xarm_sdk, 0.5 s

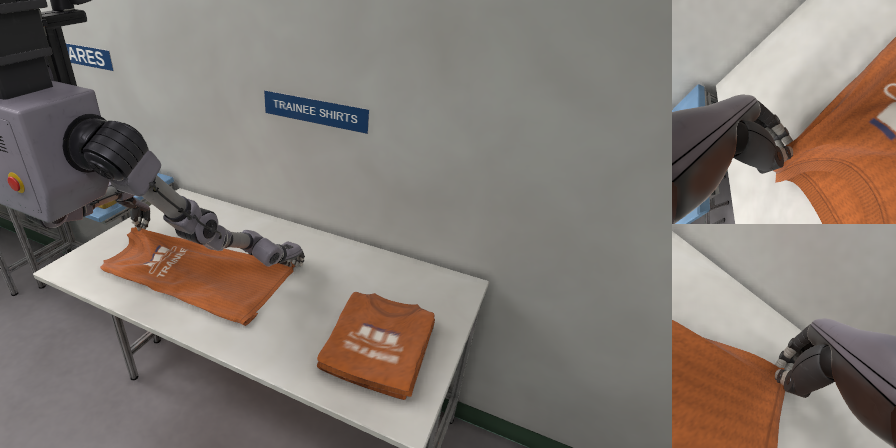R 614 -269 824, 29 1 -96, 96 0 29, 0, tips 16 44 122, 22 59 125, 5 59 125, -11 54 122, -30 55 110. L 479 337 869, -24 0 -97, -97 0 24, 0, tips 15 -43 122, 21 -58 125, 5 -57 125, -11 -53 122, -29 -53 109. Base. Camera -583 -1060 1900, 76 38 -53, 46 -89 2
right.set_servo_cartesian([614.2, -269.2, 823.5, 162.9, -0.3, 90.1])
right.set_gripper_position(1)
right.move_thumb(16.0, 44.1, 121.7)
right.move_index(21.5, 59.0, 125.1)
right.move_middle(5.0, 59.3, 125.4)
right.move_ring(-11.4, 54.1, 121.7)
right.move_little(-29.7, 55.1, 109.5)
left.set_servo_cartesian([478.8, 336.8, 868.7, 165.9, 0.1, -90.0])
left.set_gripper_position(0)
left.move_thumb(15.4, -43.2, 122.2)
left.move_index(21.4, -58.1, 125.2)
left.move_middle(5.0, -57.2, 125.3)
left.move_ring(-11.3, -53.2, 122.2)
left.move_little(-29.4, -53.4, 108.9)
base.move(0.0, 0.0, 0.0)

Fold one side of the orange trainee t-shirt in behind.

right.set_servo_cartesian([619.1, -268.0, 829.2, 163.0, -0.3, 89.9])
right.set_gripper_position(173)
right.move_thumb(15.3, 28.6, 124.1)
right.move_index(21.6, 65.1, 125.1)
right.move_middle(5.0, 64.5, 125.1)
right.move_ring(-12.0, 64.6, 121.7)
right.move_little(-31.9, 65.5, 109.5)
left.set_servo_cartesian([478.9, 337.0, 868.8, 165.9, 0.2, -90.0])
left.move_thumb(18.5, -66.7, 110.1)
left.move_index(20.4, -41.0, 118.1)
left.move_middle(5.0, -48.3, 121.2)
left.move_ring(-11.4, -52.3, 121.9)
left.move_little(-29.6, -53.4, 108.9)
base.move(-0.1, 0.0, 0.0)
